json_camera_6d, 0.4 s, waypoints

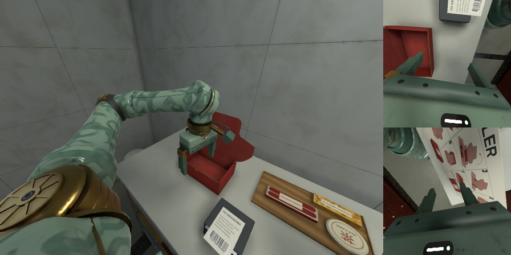R 394 286 9, 0 87 49, 76 -32 57, 58. L 22 111 425, 0 86 50, -77 32 -56, 110. Base. Head 50 30. Camera 1332, 0 -87 -50
{"right": {"position": [0.394, 0.286, 0.009], "rotation": [-0.652, -0.375, 0.659, 0.758, -0.317, 0.569], "gripper": 0.058}, "left": {"position": [0.022, 0.111, 0.425], "rotation": [0.643, 0.386, -0.661, -0.766, 0.323, -0.557], "gripper": 0.110}, "base": [0.000, 0.000, 0.000], "head": [0.867, 0.521]}

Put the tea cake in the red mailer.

{"right": {"position": [0.394, 0.286, 0.009], "rotation": [-0.652, -0.375, 0.659, 0.758, -0.317, 0.569], "gripper": 0.058}, "left": {"position": [0.022, 0.111, 0.425], "rotation": [0.643, 0.386, -0.661, -0.766, 0.323, -0.556], "gripper": 0.110}, "base": [0.008, -0.111, -0.052], "head": [0.867, 0.521]}
